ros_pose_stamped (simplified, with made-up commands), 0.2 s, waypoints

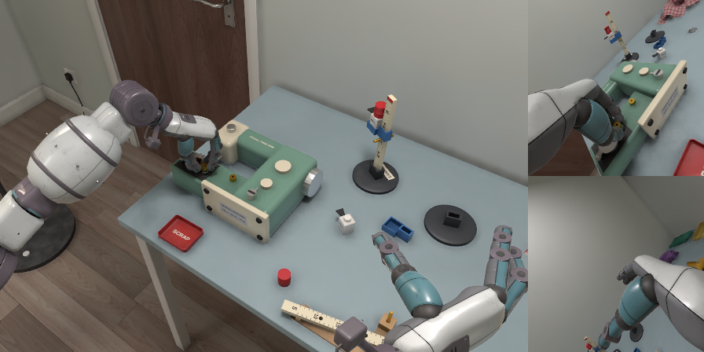R 710 -155 450, 87 47 -15, 49 -86 13, 119, tips 21 -14 152, 30 130 154, 6 130 155. L 892 440 110, 2 -2 -100, -89 46 -3, 10, tips 21 -40 154, 34 -70 155, 9 -71 155. Base. Camera 314 -179 931, 55 41 -72, 58 -82 -2
right_pose: {position: {x: 0.7100, y: -0.1550, z: 0.4504}, orientation: {x: -0.722, y: -0.235, z: -0.640, w: 0.118}}
right_gripper: {position: 0.1190}
right_thumb: {thumb_x: 0.0213, thumb_y: -0.0136, thumb_z: 0.1519}
right_index: {index_x: 0.0300, index_y: 0.1296, index_z: 0.1536}
right_middle: {middle_x: 0.0057, middle_y: 0.1303, middle_z: 0.1545}
left_pose: {position: {x: 0.8921, y: 0.4397, z: 0.1098}, orientation: {x: -0.521, y: 0.854, z: -0.015, w: 0.005}}
left_gripper: {position: 0.0105}
left_thumb: {thumb_x: 0.0213, thumb_y: -0.0399, thumb_z: 0.1538}
left_index: {index_x: 0.0340, index_y: -0.0704, index_z: 0.1555}
left_middle: {middle_x: 0.0087, middle_y: -0.0711, middle_z: 0.1551}
base: {forward: 0.0000, left: 0.0000, turn_left: 0.000}

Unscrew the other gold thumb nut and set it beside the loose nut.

right_pose: {position: {x: 0.7102, y: -0.1550, z: 0.4503}, orientation: {x: -0.722, y: -0.235, z: -0.640, w: 0.118}}
left_pose: {position: {x: 0.8922, y: 0.4397, z: 0.1095}, orientation: {x: -0.521, y: 0.853, z: -0.015, w: 0.005}}
left_gripper: {position: 0.0000}
left_thumb: {thumb_x: 0.0218, thumb_y: -0.0441, thumb_z: 0.1527}
left_index: {index_x: 0.0338, index_y: -0.0682, index_z: 0.1547}
left_middle: {middle_x: 0.0087, middle_y: -0.0672, middle_z: 0.1543}
base: {forward: -0.0001, left: -0.0001, turn_left: 0.000}
